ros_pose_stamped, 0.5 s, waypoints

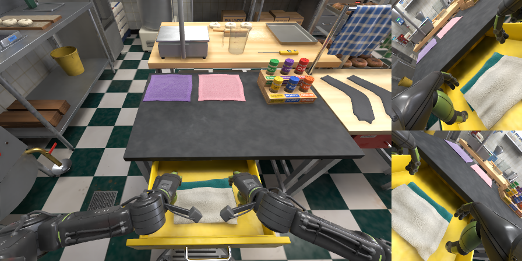R 300 -143 828, 3 -1 -100, 99 17 2, 63, tips 15 8 124, 24 85 126, 6 86 125, -10 40 66, -21 39 60. L 299 73 826, 4 1 -100, -99 15 -3, 63, tips 15 -8 124, 24 -86 125, 6 -86 125, -10 -40 66, -21 -39 60. Base. Head 0 50. Camera 98 -1 1409, 64 0 -77, 0 -100 0
right_pose: {position: {x: 0.2999, y: -0.1426, z: 0.8278}, orientation: {x: 0.645, y: 0.764, z: 0.006, w: 0.011}}
right_gripper: {position: 0.0629}
right_thumb: {thumb_x: 0.0146, thumb_y: 0.0077, thumb_z: 0.1244}
right_index: {index_x: 0.0237, index_y: 0.0854, index_z: 0.1256}
right_middle: {middle_x: 0.0060, middle_y: 0.0860, middle_z: 0.1254}
right_ring: {ring_x: -0.0098, ring_y: 0.0402, ring_z: 0.0660}
right_little: {little_x: -0.0214, little_y: 0.0392, little_z: 0.0597}
left_pose: {position: {x: 0.2994, y: 0.0734, z: 0.8256}, orientation: {x: -0.650, y: 0.760, z: -0.008, w: 0.017}}
left_gripper: {position: 0.0632}
left_thumb: {thumb_x: 0.0148, thumb_y: -0.0078, thumb_z: 0.1244}
left_index: {index_x: 0.0236, index_y: -0.0862, index_z: 0.1252}
left_middle: {middle_x: 0.0064, middle_y: -0.0857, middle_z: 0.1251}
left_ring: {ring_x: -0.0098, ring_y: -0.0400, ring_z: 0.0658}
left_little: {little_x: -0.0215, little_y: -0.0388, little_z: 0.0597}
base: {forward: 0.0000, left: 0.0000, turn_left: 0.000}
head: {pan: 0.000, tilt: 0.871}

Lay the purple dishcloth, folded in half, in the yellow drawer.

right_pose: {position: {x: 0.3458, y: -0.1420, z: 0.8726}, orientation: {x: 0.650, y: 0.760, z: -0.006, w: 0.002}}
right_gripper: {position: 0.0730}
right_thumb: {thumb_x: 0.0146, thumb_y: 0.0026, thumb_z: 0.1244}
right_index: {index_x: 0.0237, index_y: 0.0911, index_z: 0.1257}
right_middle: {middle_x: 0.0062, middle_y: 0.0914, middle_z: 0.1254}
right_ring: {ring_x: -0.0098, ring_y: 0.0403, ring_z: 0.0652}
right_little: {little_x: -0.0214, little_y: 0.0394, little_z: 0.0594}
left_pose: {position: {x: 0.3444, y: 0.0797, z: 0.8703}, orientation: {x: -0.658, y: 0.753, z: 0.003, w: 0.006}}
left_gripper: {position: 0.0734}
left_thumb: {thumb_x: 0.0148, thumb_y: -0.0026, thumb_z: 0.1244}
left_index: {index_x: 0.0237, index_y: -0.0912, index_z: 0.1252}
left_middle: {middle_x: 0.0062, middle_y: -0.0906, middle_z: 0.1251}
left_ring: {ring_x: -0.0099, ring_y: -0.0399, ring_z: 0.0658}
left_little: {little_x: -0.0210, little_y: -0.0392, little_z: 0.0592}
base: {forward: -0.0001, left: 0.0000, turn_left: 0.000}
